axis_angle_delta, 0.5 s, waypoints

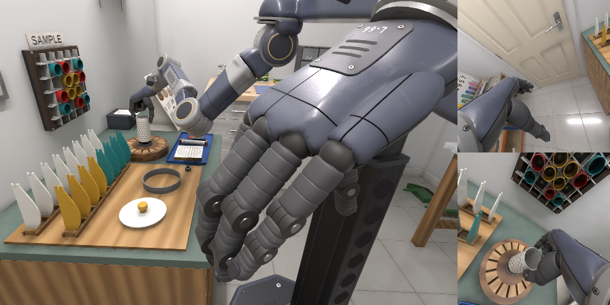R 431 -572 146, 1 0 -100, 87 -49 0, 30, tips 15 14 124, 15 74 125, 6 45 63, -10 43 56, -22 42 51. L 361 311 359, 0 0 -100, -100 0 0, 96, tips 15 12 123, 21 -106 124, 4 -106 125, -13 -107 122, -28 -104 102. Base. Camera 461 433 485, -34 -83 -44, -93 35 5

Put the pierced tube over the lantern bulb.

right position: 0.0 0.1 -0.5; rotation: -0.01 0.42 -0.91 0.8; gripper: 1.4; thumb: 0.1 1.3 -0.2; index: 0.1 -1.2 -0.2; middle: 0.0 0.0 0.0; ring: 0.0 0.0 0.0; little: 0.1 -0.1 0.1
left position: 0.0 0.0 0.0; rotation: 0.01 1.00 0.00 0.2
base: 0.0 0.0 0.0
